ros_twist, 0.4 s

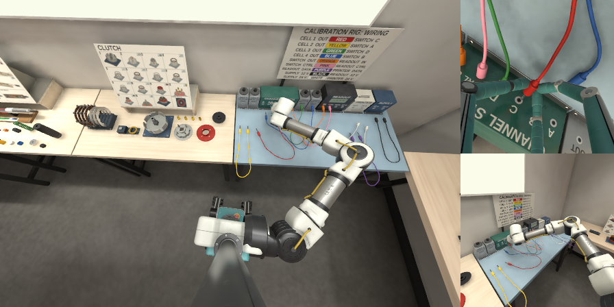R 792 -204 47, 54 -2 -84, -13 99 -11, 6, tips 0 -19 197, 2 3 197, -5 3 198. Base. Camera 114 0 922, 36 5 -93, 13 -99 0

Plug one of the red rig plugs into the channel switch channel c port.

twist: {linear: {x: 0.022, y: 0.003, z: 0.000}, angular: {x: 0.00, y: -0.02, z: -0.07}}
gripper: {position: 0.027}
thumb: {thumb_x: 0.000, thumb_y: 0.000, thumb_z: 0.000}
index: {index_x: 0.000, index_y: 0.000, index_z: 0.000}
middle: {middle_x: 0.000, middle_y: 0.000, middle_z: 0.000}
cmd_vel: {linear: {x: 0.000, y: 0.000}, angular: {z: 0.000}}
